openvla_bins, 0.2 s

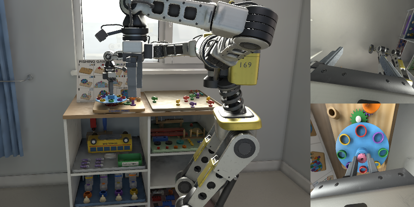R -264 -71 1641, 0 97 25, 32 24 -92, 27. L -51 -42 723, -1 97 24, 6 -24 97, 110. Base. Camera 1197, 1 -97 -24

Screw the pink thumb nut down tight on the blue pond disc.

128 128 128 128 136 130 49 128 128 128 128 128 128 255 128 128 128
